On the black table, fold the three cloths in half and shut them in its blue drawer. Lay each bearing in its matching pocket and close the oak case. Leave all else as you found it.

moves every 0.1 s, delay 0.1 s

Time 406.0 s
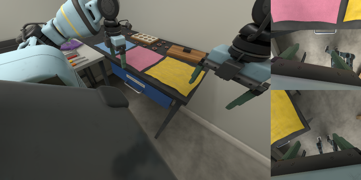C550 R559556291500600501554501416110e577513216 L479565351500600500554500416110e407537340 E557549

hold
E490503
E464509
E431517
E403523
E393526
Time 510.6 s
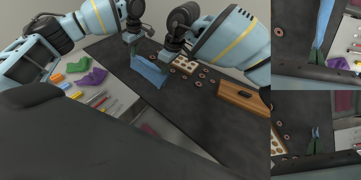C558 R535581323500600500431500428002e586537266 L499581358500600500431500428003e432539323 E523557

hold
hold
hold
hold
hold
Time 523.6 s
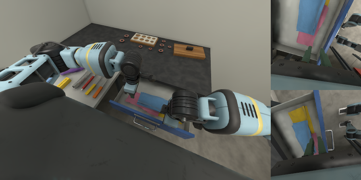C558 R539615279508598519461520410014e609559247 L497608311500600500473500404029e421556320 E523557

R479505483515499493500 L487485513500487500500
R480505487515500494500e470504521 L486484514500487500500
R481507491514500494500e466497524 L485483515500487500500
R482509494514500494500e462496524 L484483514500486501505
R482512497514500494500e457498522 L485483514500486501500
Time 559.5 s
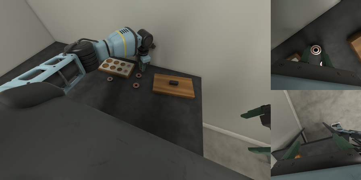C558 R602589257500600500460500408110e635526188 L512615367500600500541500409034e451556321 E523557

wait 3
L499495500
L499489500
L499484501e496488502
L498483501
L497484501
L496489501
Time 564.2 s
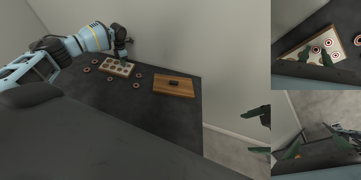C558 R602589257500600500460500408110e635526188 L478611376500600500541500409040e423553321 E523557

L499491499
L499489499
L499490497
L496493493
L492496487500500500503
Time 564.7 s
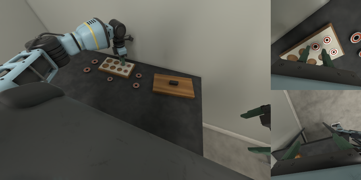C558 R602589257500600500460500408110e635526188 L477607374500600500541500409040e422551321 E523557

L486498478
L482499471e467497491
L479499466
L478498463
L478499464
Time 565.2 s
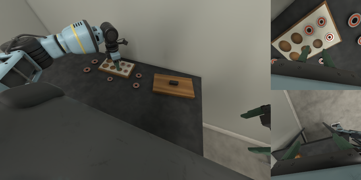C558 R602589257500600500460500408110e635526188 L468606360500600501541501409043e407550317 E523557

L480499467499500499503
L484499473
L488500480499500500500
L493504488
L496506494
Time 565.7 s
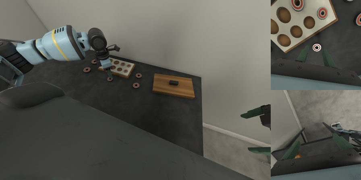C558 R602589257500600500460500408110e635526188 L459606345500600500541500409046e392550310 E523557

L497508496
L498508497
L499505498
hold
hold
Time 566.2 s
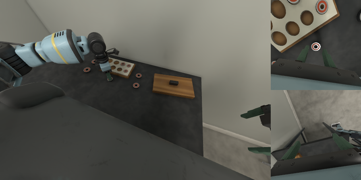C558 R602589257500600500460500408110e635526188 L458609344500600500541500409046e390551308 E523557

L500504500
L500509500
L500512500
L500512500500500500497
L500510500e501500501
L500508500
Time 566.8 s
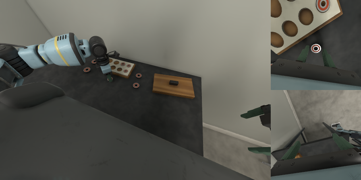C558 R602589257500600500460500408110e635526188 L458614344500600500541500409043e390553308 E523557

hold
hold
L500500500500500500495
hold
L500500500500500500495
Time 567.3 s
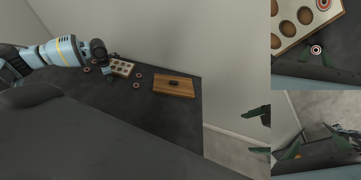C558 R602588257500600500460500408110e635526188 L458616344500600500541500409038e390552308 E523557

hold
L500500500500500500495
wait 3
L500494500
L501488501
L501484502
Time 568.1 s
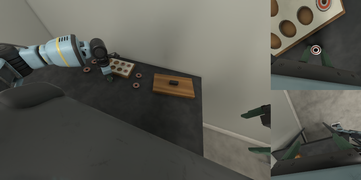C558 R602588257500600500460500408110e635526188 L458615344500600500541500409034e390552308 E523557

L502483502
L502484502
L502488503
L505493507
L509496512
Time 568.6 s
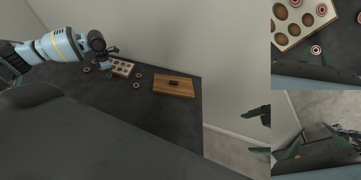C558 R602588257500600500460500408110e635526188 L459607345500600500541500409034e391550309 E523557

L513498517
L516498522
L518499524
L518499523
L516499520e520497509
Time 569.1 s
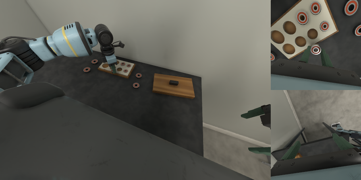C558 R602588257500600500460500408110e635526188 L466605354500600499541499409034e401551314 E523557

L512500516
L508502510
L505504506
L503505504
L501505502
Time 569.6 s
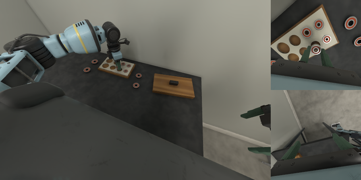C558 R602589257500600500460500408110e635526188 L472606362500600500541500409034e409551318 E523557

L501503501
hold
hold
hold
L500502499
L500503499
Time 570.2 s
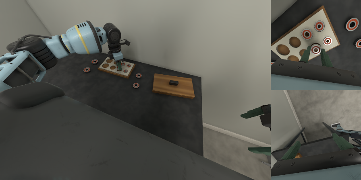C558 R602589257500600500460500408110e635526188 L473607363500600500541500409034e410551318 E523557

L500504500
L500504500
L500504500
L500504500
L500504500
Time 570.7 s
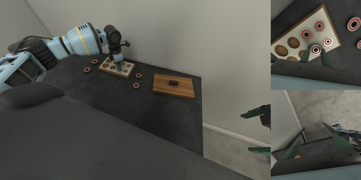C558 R602589257500600500460500408110e635526188 L473609362500600500541500409034e410552318 E523557

L500504500
L500503500
L500502500
hold
hold
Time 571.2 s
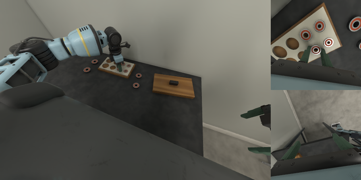C558 R602589257500600500460500408110e635526188 L473611362500600500541500409034e410553318 E523557

hold
L500500500500500500510
L500500500500500500506
hold
hold
hold
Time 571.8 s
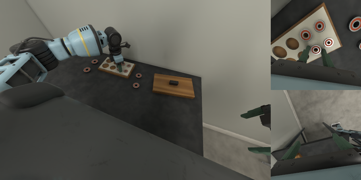C558 R602589257500600500460500408110e635526188 L473611362500600500541500409040e410553318 E523557

hold
L500495499
L500491499
L501489499
L502490498500500500503
L505493495
L509497490
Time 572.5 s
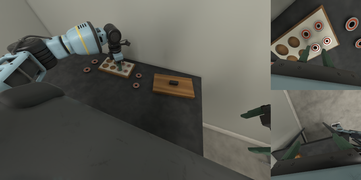C558 R602589257500600500460500408110e635526188 L473607362500600500541500409042e410552318 E523557

L515499483
L520499477500500500503
L524499473e509499503
L527499470
L529499468
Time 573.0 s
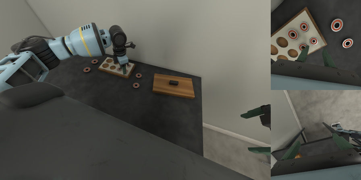C558 R602589257500600500460500408110e635526188 L482606352500600500541500409046e412552319 E523557

L528500468499500500503
L525499471
L523499474
L518499479
L514500485
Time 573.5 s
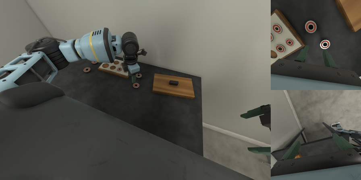C558 R602589257500600500460500408110e635526188 L496606336500600500542500409049e421554321 E523557

L509503491
L505506494500500500503
L503508496e500501500
L502508497
hold
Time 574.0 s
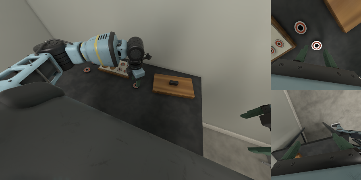C558 R602589257500600500460500408110e635526188 L501608330500600500542500409052e425555321 E523557

hold
L500500500
hold
L500501500
L500504500
L500508500500500500497
L500512500
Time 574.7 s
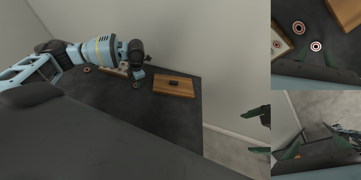C558 R602589257500600500460500408110e635526188 L501610330500600500542500409052e425556321 E523557

L500513500
L500510500
L500507500
L500504500
hold
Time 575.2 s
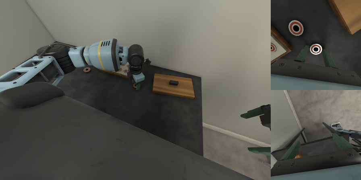C558 R602589257500600500460500408110e635526188 L501615330500600500542500409049e425559320 E523557

hold
L500500500500500500495
hold
L500500500500500500495
L500500500500500500495
hold
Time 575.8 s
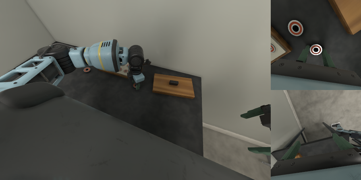C558 R602589257500600500460500408110e635526188 L501616330500600500542500409043e425559320 E523557

L500500500500500500495
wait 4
L500494501
L499488501
L499484501
L499483502
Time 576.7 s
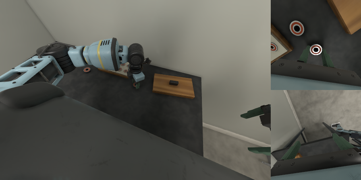C558 R602589257500600500460500408110e635526188 L501613330500600500541500409039e425558321 E523557

L498484502
L497488503
L494493506
L490497510
L483499515e485494498
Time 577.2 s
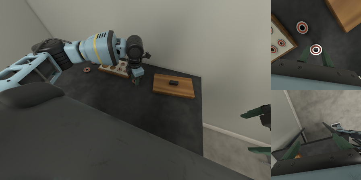C558 R602589257500600500460500408110e635526188 L499606332500600500541500409039e423555321 E523557

L477499520
L472499525
L469499528
L467499530
L466499531
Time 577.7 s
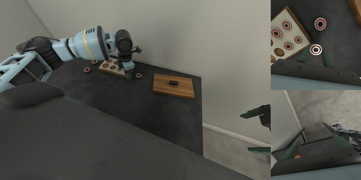C558 R602589257500600500460500408110e635526188 L486606344500600500542500409039e414553319 E523557

L466499531
L467500530
L469500527e489494497
L474499523
L480499519
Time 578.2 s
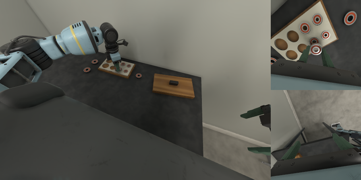C558 R602589257500600500460500408110e635526188 L468605360500600499541499409039e405551316 E523557

L485500514
L490502509
L494504505
L497505503
L498505502
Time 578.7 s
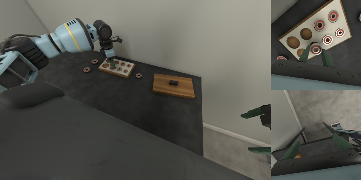C558 R602589257500600500460500408110e635526188 L461606367500600500541500409039e403550316 E523557

L499503501
hold
hold
L500501499
L500503499
L500504500
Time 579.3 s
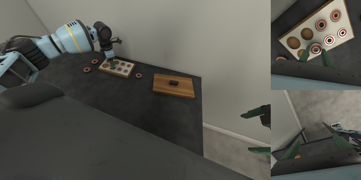C558 R602589257500600500460500408110e635526188 L460607367500600500542500409039e403551316 E523557

L500504500
L500504500
L500504499
L500503499
L500503500
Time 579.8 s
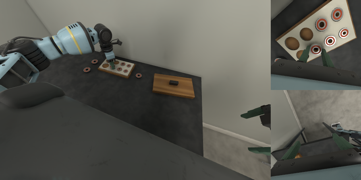C558 R602589257500600500460500408110e635526188 L460610367500600500542500409039e403552316 E523557

L500503500
L500503500
hold
hold
hold
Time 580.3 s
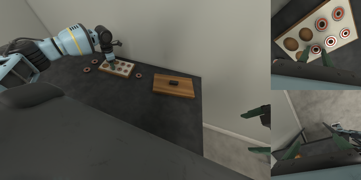C558 R602589257500600500460500408110e635526188 L460611367500600500542500409039e403552315 E523557

L500500500500500500510
L500500500500500500506
hold
hold
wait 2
L500495500
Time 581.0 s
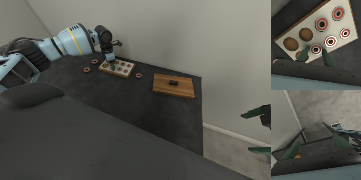C558 R602589257500600500460500408110e635526188 L460611367500600500542500409045e403552315 E523557

L501490500
L501489499
L503491499
L508494498
L515497495500500500503
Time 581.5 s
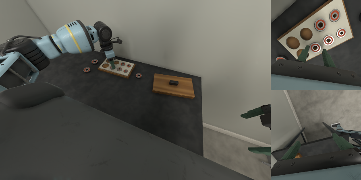C558 R602589257500600500460500408110e635526188 L461607367500600500542500409045e403551316 E523557

L524498491e512498505
L532498488e517498507
L539499486
L543500485
L545499484
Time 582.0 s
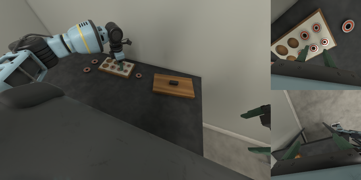C558 R602589257500600500460500408110e635526188 L478606361500600500542500409048e411551319 E523557

L545499484500500500503
L542500485
L537500487e528499504
L529500490
L521500493
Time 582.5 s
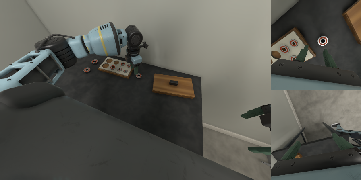C558 R602589257500600500460500408110e635526188 L500606353500600500542500409051e428553322 E523557

L513503495
L507506497
L505508498
L503508499
hold
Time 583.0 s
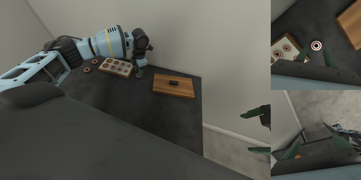C558 R602589257500600500460500408110e635526188 L506609351500600500542500409051e434554322 E523557

L501501500
hold
L500500500
hold
L500504500
L500508500
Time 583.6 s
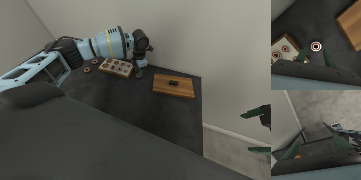C558 R602589257500600500460500408110e635526188 L506609351500600500542500409051e434554322 E523557

L500511500
L500512500500500500497
L500510500500500500497
L501507500
L501504500
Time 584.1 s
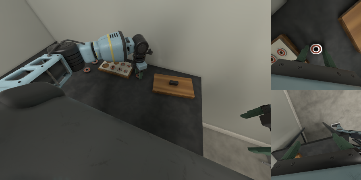C558 R602589257500600500460500408110e635526188 L506615351500600500542500409048e435557322 E523557

hold
hold
L500500499500500500495
hold
L500500500500500500495
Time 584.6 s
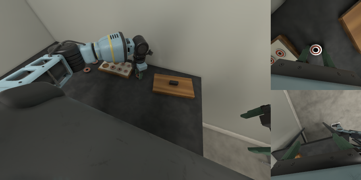C558 R602589257500600500460500408110e635526188 L506616351500600500542500409043e435557321 E523557

hold
L500500500500500500495
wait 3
L499494501
L499488501
L499484501
L498483501
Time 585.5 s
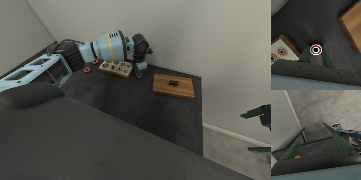C558 R602589257500600500460500408110e635526188 L506613351500600500542500409039e435556322 E523557

L498484502
L497489503e498491502
L493494505
L489497508
L484498512
